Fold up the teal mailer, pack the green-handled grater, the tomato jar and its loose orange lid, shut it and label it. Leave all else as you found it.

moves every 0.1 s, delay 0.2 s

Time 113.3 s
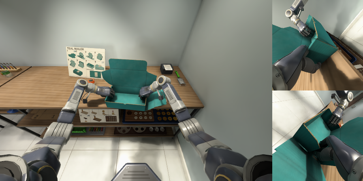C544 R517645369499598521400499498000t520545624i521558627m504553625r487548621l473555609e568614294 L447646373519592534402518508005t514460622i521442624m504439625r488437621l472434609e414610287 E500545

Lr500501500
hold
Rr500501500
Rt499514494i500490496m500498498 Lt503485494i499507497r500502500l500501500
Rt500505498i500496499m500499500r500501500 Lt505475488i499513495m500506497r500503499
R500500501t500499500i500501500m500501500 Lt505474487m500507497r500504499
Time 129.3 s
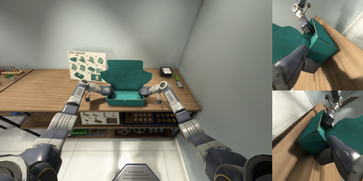C545 R515653382485592536402483502005t515532624i521551626m504553625r488562621l472559609e569615291 L443653384516592535401517500004t514459622i521441625m504439625r487437622l472434609e418603293 E500545

R501508500 L500506498t504475488i499516494m500509497l500503500
R501506499 L501504498
R501504498
Rt503516495i499488495m500494497r500499500l500499500
hold
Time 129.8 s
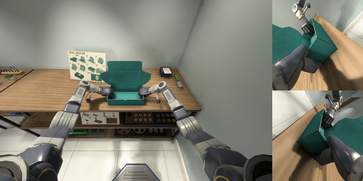C545 R514656384485592537401483501005t514532624i521551626m504553625r488562621l472559609e566613294 L442657384515592535401517498004t514459622i520441625m503440625r487438622l472435610e419602295 E500545

hold
R501499499
hold
hold
hold
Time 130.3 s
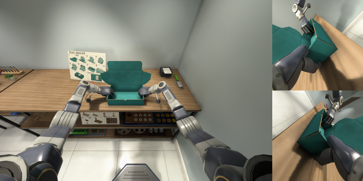C545 R514656385485592536401483501005t515532624i523550626m504553625r488561621l473558609e566612295 L442657384515593535401517498004t514459622i520441625m503440625r487438622l472435610e420602295 E500545

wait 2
Ri497487495r500499500l501499500
hold
Ri496487494 Li500515494m501508496l500503499
Rt501508498i498494498m500497499 Lt502488495i500507497m501504498r500502500l500501500
R501499499t499500500i500501500m500501500r500501500l499500500 Lt500501500i500499500m499500500r500499500l500499500
Rt500498500i502502500m500502500r500503500l499502500 Lt500502500i500498500m499498500r500498500l500498500
Rt500497500i501504501m500503500r500504500l500502500 Lt500503500i500497500m500497500r500497500l500497500
Rt500497500i501503500m500504500r500505500l500505500 Lt500503500i500497500m500496500r500496500l500496500
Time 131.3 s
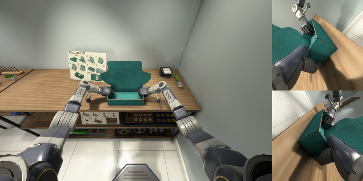C545 R514656385485592536401483501007t515531624i523551626m504554626r488560621l473558610e566612295 L442657384515593535401517498006t514461622i520440625m503439626r487437622l472435610e420602295 E500545

Rt500492500i502515500m500512500r500509500l500510500 Lt500510501i500492500m500492500r500492500l500492500
Rt500492500i501521498m500512499r500509500l500510500 Lt501511502m500494500r500495500l500495500
Rt500495500i499520498m500511500r500505500l500508500 Lt501510502i501495500r500498500l500498500
Rt500501500i498509498r499500500 Lt501506501
Ri497500500 L501501498m501500500
